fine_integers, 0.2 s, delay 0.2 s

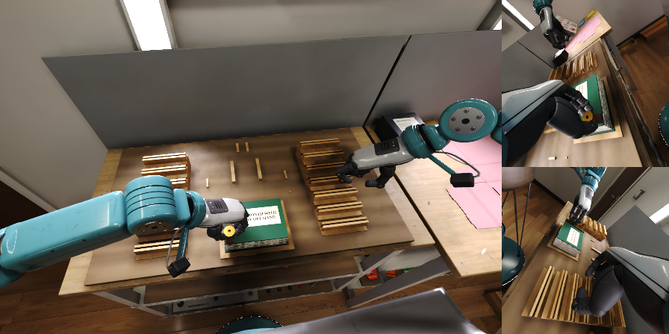R 369 -314 945, 0 0 -100, 41 91 0, 15, tips 17 26 106, 17 68 108, 6 44 75. L 339 -9 891, 0 1 -100, -32 95 1, 18, tips 16 -31 124, 23 -63 125, 6 -64 125. Base. Head -12 52. Camera 132 -15 1384, 60 -13 -79, -20 -98 0
36910,-31410,94454,-6639,-30665,27,1537,1693,2562,10613,1746,6837,10802,646,4362,7453,33900,-917,89061,-5055,31006,124,1799,1641,-3051,12394,2348,-6261,12519,627,-6437,12531,0,0,0,-2063,9068

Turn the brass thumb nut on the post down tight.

36910,-31423,94425,-6637,-30662,26,1572,1687,2557,10613,1743,6843,10797,649,4365,7377,34018,-878,89071,7760,30421,127,206,1494,-4008,12129,2337,-5704,12369,627,-5876,12327,0,10,1,-2081,9062
